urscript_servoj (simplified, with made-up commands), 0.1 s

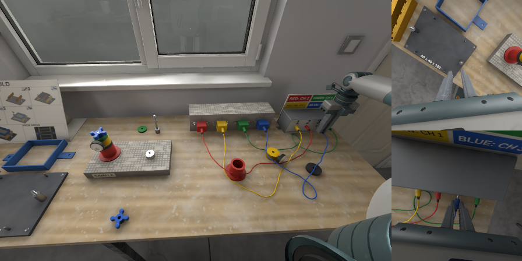R joints 97 79 -113 56 100 -78 -8, 471 -821 55, 0 1 -100, -30 -95 -1, 12. L joints 107 65 -98 103 99 -95 65, 559 429 212, 0 0 -100, 45 -89 0, 24. Torso joints 644. Base. Camera 132 -30 595, 69 -25 -68, -34 -94 0
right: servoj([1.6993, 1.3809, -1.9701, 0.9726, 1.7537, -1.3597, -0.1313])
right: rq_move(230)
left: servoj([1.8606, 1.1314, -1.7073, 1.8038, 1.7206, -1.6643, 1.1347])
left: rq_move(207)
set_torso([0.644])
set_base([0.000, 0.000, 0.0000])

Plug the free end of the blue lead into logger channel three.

right: servoj([1.7249, 1.2947, -2.0615, 0.8413, 1.8388, -1.3440, -0.1939])
right: rq_move(254)
left: servoj([1.8774, 1.1282, -1.7215, 1.7997, 1.7284, -1.6642, 1.1327])
set_torso([0.640])
set_base([0.000, 0.000, -0.0003])
